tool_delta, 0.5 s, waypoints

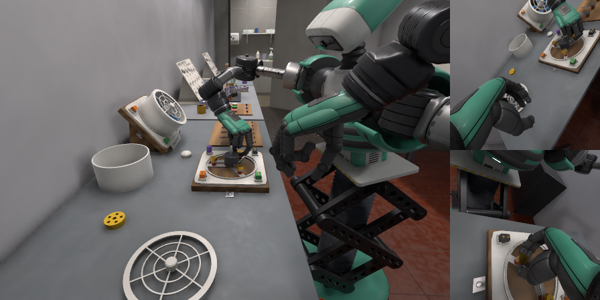R 44 331 682, 0 100 -1, 79 0 -61, 19, tips 15 29 124, 23 65 125, 6 63 125, -10 41 59, -22 40 54. L 124 188 315, 0 100 1, 87 0 -49, 24, tips 15 -27 124, 24 -67 125, 6 -66 125, -10 -41 66, -21 -39 60. Camera 1237, -1 43 90, 100 1 0

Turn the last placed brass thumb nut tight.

R500502500500500373496t500501500i500499500m501500500r500500506l501499506 L500501500500500499501t500501500m500500500l500500500
